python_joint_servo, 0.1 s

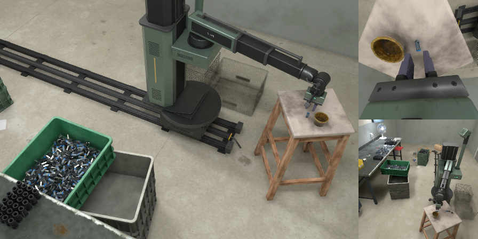R joints 13 162 162 0 -90 -101, 754 -163 704, 0 0 -100, -100 3 0, 25. Torso joints 417. Camera 703 -1642 2090, -28 59 -75, 90 44 1
arm.servo_j([0.227, 0.162, 0.162, -0.003, -1.574, -1.769])
arm.gripper.move(0.025)
torso.move(0.417)

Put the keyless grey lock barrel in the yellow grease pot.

torso.move(0.414)
